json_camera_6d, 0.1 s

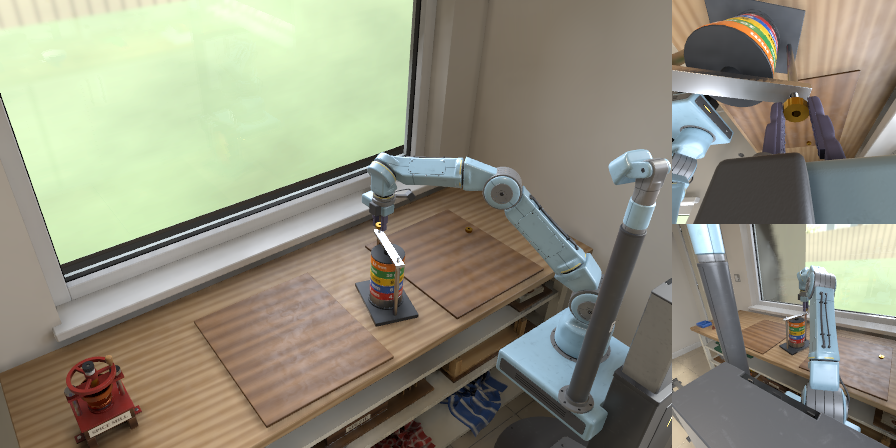R 141 7 1760, 1 83 56, -61 -44 66, 24. Base. Camera 1241, -1 -83 -56
{"arm": {"position": [0.141, 0.007, 1.760], "rotation": [-0.793, 0.346, -0.502, -0.609, -0.440, 0.660], "gripper": 0.024}, "base": [0.000, 0.000, 0.000]}

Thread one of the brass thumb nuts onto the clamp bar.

{"arm": {"position": [0.141, 0.014, 1.765], "rotation": [-0.793, 0.345, -0.502, -0.609, -0.441, 0.660], "gripper": 0.000}, "base": [0.000, 0.000, 0.000]}
